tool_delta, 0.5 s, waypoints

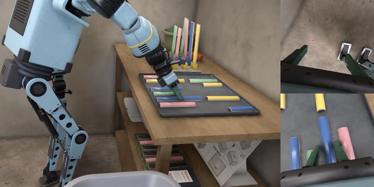R 195 436 1041, 56 82 11, 22 -1 -98, 41. L -500 909 1693, 0 100 0, 61 0 -79, 110. Base. Camera 1287, 3 39 92, 100 -7 0

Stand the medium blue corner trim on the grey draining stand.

R495500510501501499500 L500501500500499501500 B501500500
